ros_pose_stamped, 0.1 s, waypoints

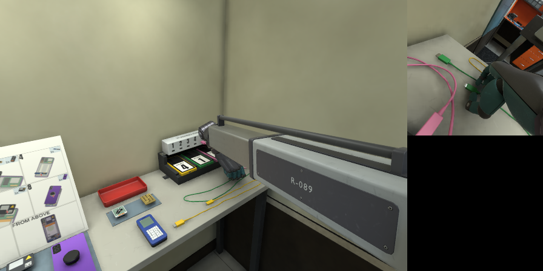R 710 -134 762, 12 -14 -98, -93 -38 -6, 6, tips 18 30 104, 18 66 105, 6 37 87, -8 32 78, -18 32 70. Base. Camera 54 288 1253, 86 -37 -36, -40 -92 -1
pose: {position: {x: 0.7102, y: -0.1339, z: 0.7620}, orientation: {x: 0.825, y: -0.558, z: 0.088, w: 0.024}}
gripper: {position: 0.0058}
thumb: {thumb_x: 0.0178, thumb_y: 0.0304, thumb_z: 0.1044}
index: {index_x: 0.0180, index_y: 0.0658, index_z: 0.1047}
middle: {middle_x: 0.0058, middle_y: 0.0366, middle_z: 0.0867}
ring: {ring_x: -0.0084, ring_y: 0.0316, ring_z: 0.0784}
little: {little_x: -0.0182, little_y: 0.0323, little_z: 0.0702}
base: {forward: 0.0000, left: 0.0000, turn_left: 0.000}

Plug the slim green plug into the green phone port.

pose: {position: {x: 0.7099, y: -0.1350, z: 0.7515}, orientation: {x: 0.822, y: -0.561, z: 0.089, w: 0.027}}
thumb: {thumb_x: 0.0178, thumb_y: 0.0303, thumb_z: 0.1044}
index: {index_x: 0.0178, index_y: 0.0652, index_z: 0.1047}
middle: {middle_x: 0.0066, middle_y: 0.0359, middle_z: 0.0863}
ring: {ring_x: -0.0084, ring_y: 0.0316, ring_z: 0.0781}
little: {little_x: -0.0178, little_y: 0.0327, little_z: 0.0702}
base: {forward: 0.0004, left: -0.0003, turn_left: 0.000}
